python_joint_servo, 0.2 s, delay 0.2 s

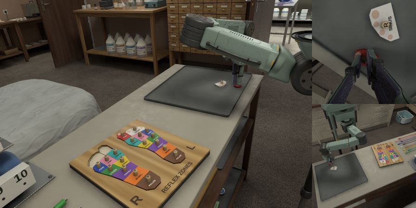R joints -8 108 91 122 75 79 -148, 470 -328 35, 0 0 -100, 59 -81 0, 10. Torso joints 569. Base. Camera 313 778 503, 43 -77 -47, -89 -46 -7
arm.servo_j([-0.146, 1.888, 1.597, 2.126, 1.314, 1.386, -2.580])
arm.gripper.move(0.010)
torso.move(0.569)
base.move(0.000, 0.000, 0.000)

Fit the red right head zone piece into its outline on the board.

arm.servo_j([-0.148, 1.892, 1.588, 2.125, 1.306, 1.391, -2.578])
arm.gripper.move(0.000)
